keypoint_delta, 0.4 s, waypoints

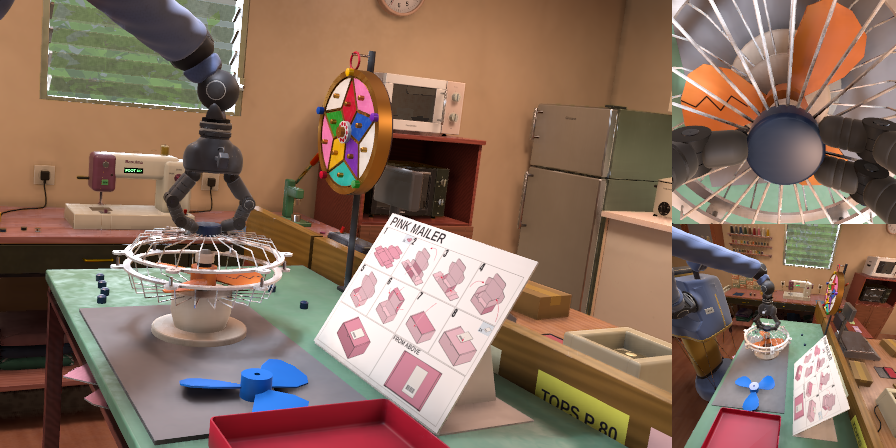R -218 264 1386, 0 100 0, -94 0 -33, 43, tips 0 -34 159, 15 31 160, -15 32 161. Base. Camera 1333, 2 16 99, 99 -10 0

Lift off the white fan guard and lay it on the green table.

R493443526486499492512499508t500508497i500492497m500491497 B500500500
